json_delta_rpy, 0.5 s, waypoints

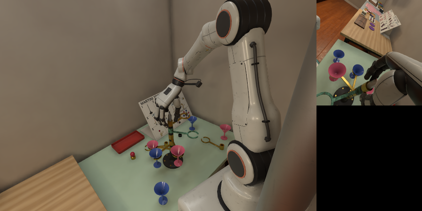R 516 -20 291, 0 -5 -100, 6 100 -5, 41, tips 21 35 177, 34 98 178, 9 98 178, -14 57 93, -30 56 85. Base. Camera -106 367 790, 78 -41 -48, -51 -86 -9

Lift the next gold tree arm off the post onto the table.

{"arm": {"position": {"x": 0.2, "y": 0.0, "z": 0.0}, "grip": 0.05, "thumb": {"thumb_x": 0.0, "thumb_y": 13.4, "thumb_z": -0.3}, "index": {"index_x": -0.2, "index_y": -13.3, "index_z": -0.1}, "middle": {"middle_x": 0.0, "middle_y": -11.0, "middle_z": -0.4}, "ring": {"ring_x": -0.1, "ring_y": 0.3, "ring_z": -0.3}, "little": {"little_x": 0.4, "little_y": 0.1, "little_z": 0.2}}, "base": {"forward": 0.1, "left": -0.1, "turn_left": 0.0}}
